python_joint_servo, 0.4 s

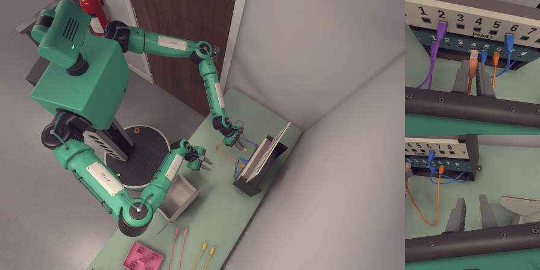R joints 93 30 -121 114 30 -69 -70, 622 -122 257, 71 -4 -71, -5 -100 0, 23. L joints 71 23 -100 78 26 -40 -111, 770 53 178, 71 -23 -66, -34 -94 -3, 12. Torso joints 839. Base. Camera 616 -400 1396, -6 35 -93, 96 27 4
right.servo_j([1.619, 0.524, -2.120, 1.982, 0.526, -1.213, -1.222])
right.gripper.move(0.023)
left.servo_j([1.234, 0.403, -1.742, 1.363, 0.452, -0.707, -1.933])
left.gripper.move(0.012)
torso.move(0.839)
base.move(0.000, 0.000, 0.000)

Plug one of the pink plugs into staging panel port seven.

left.servo_j([1.235, 0.374, -1.745, 1.306, 0.473, -0.683, -1.951])
left.gripper.move(0.000)
